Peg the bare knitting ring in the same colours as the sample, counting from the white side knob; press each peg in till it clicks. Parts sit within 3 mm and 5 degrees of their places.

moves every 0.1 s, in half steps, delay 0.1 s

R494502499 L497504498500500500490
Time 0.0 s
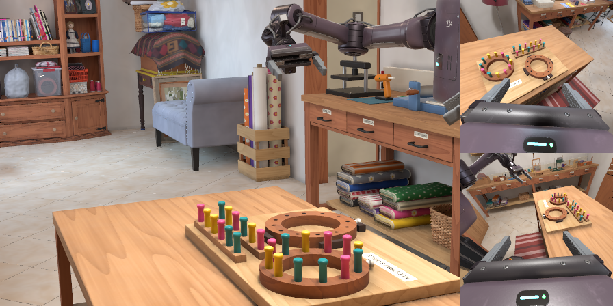C511 R545538716522541411403505478110e591522815 L592545572424559528531494595110e699523595

L485508498501496498500
L461514501500492496479
L435522502498486495500
L417530501499482493471
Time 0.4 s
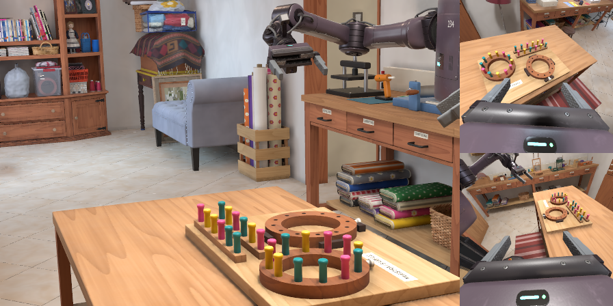C511 R546538716522540411403505478110e591522815 L587547572424560524526494596100e697524594

L408532501499480493500e477510480
R495502497 L402534502498478492490e468506475
L400532503498478492500e464500475
L401532504499478493490e454494472
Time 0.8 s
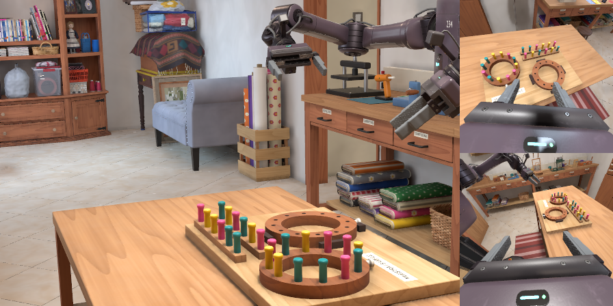C511 R545538716522540411403505478110e591522815 L567553574425565512511494599069e686524584

L402534502500478491500
L402534502500478491489
L401532501499478493500
L401534501498478492490
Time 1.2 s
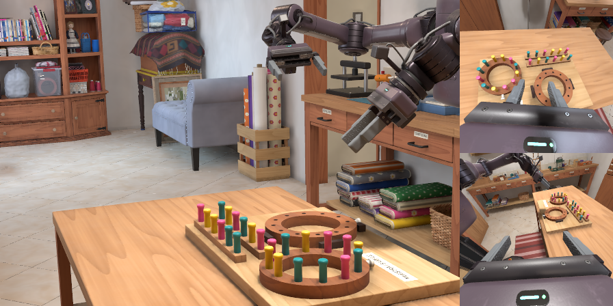C511 R545538716522540411403505478110e592522815 L546560575429570500495494600048e667519574

L402534502498478492500
L404536503499478493490
L404540503499478493500
L405546501499478490500
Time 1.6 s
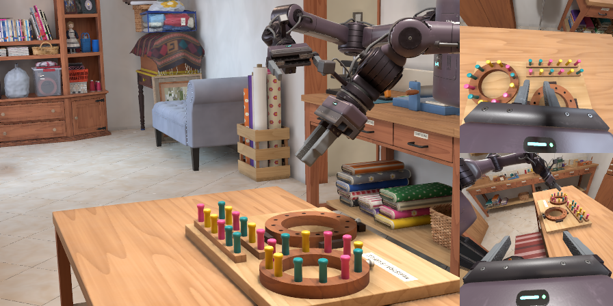C511 R545538716522540411403505478110e592522815 L525567577434574489478496597028e642515571

L412556501499478490500
L419566500498478492500
L436572498499480493500e445500520
L455574498499484493500e463500513
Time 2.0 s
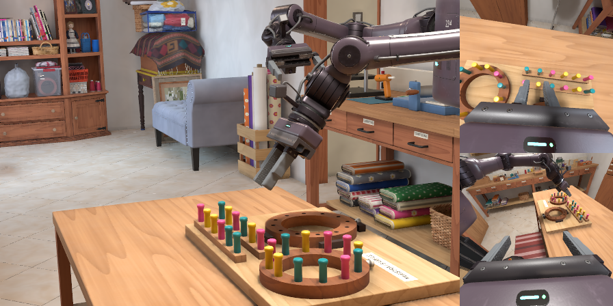C511 R545538716522540411403505478110e592522815 L507579578441578478463499593028e617515576

L472564496500488496500
L487552495
L493532496
L498516496
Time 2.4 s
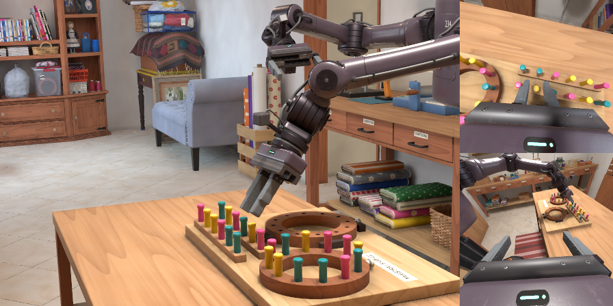C511 R545538716522540411403505478110e592522815 L503590578445579474456500590028e607517581

hold
hold
L495508497
L493526496
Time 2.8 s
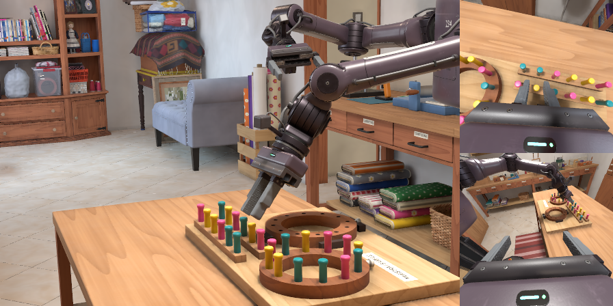C511 R545538716522540411403505478110e592522815 L503591578445579474456500590028e607517581

L492542498
L494540499
L495528497
L498516496
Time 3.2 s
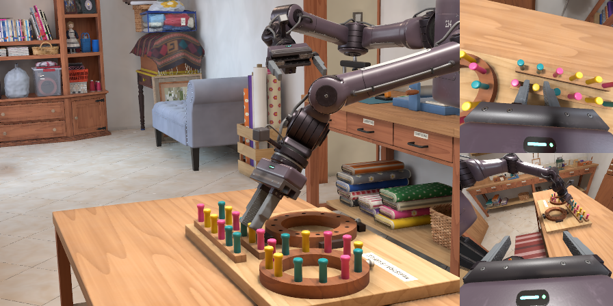C511 R545538716522540411403505478110e592522815 L503597578445579474456500590028e605519582

hold
hold
L495506497500500500472
hold
hold
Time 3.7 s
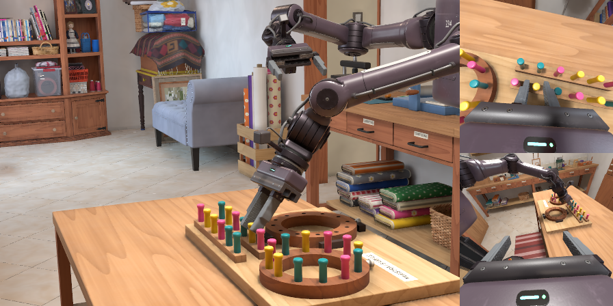C511 R545538716522540411403505478110e592522815 L503598578445579474456500590028e605520582

hold
hold
hold
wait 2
L496484495
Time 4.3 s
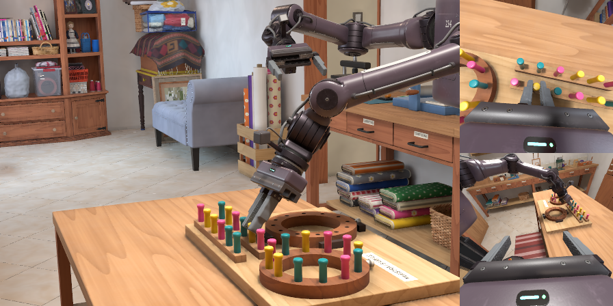C511 R545538716522540411403505478110e592522815 L503598578445579474456500590014e605520582

L499464497
L523462508
L550472521
L573484530
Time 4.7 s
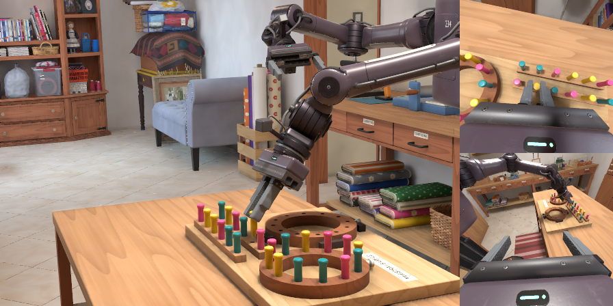C511 R545538716522540411403505478110e592522815 L505592579445579474456500590014e608517580

L585494537
L590502540501498498500
L592506541
L593508539
